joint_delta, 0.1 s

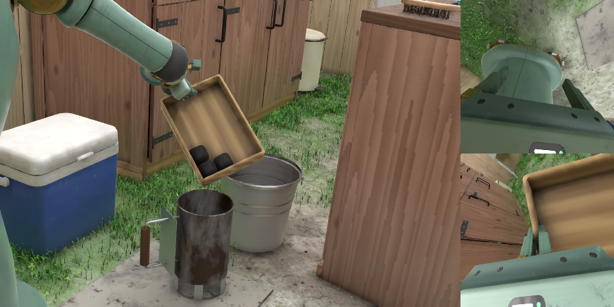R joints 48 56 -28 74 9 -52 -43, 687 -640 522, 63 -61 -48, -75 -33 -57, 8. L joints 95 -6 -115 117 93 -90 155, 266 -49 482, -21 0 -98, 0 -100 0, 110. Torso joints 8. Camera -967 -278 1022, 89 -27 -38, -26 -96 8

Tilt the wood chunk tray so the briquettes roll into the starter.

R441511538556418484585492 L500500500500499500500500
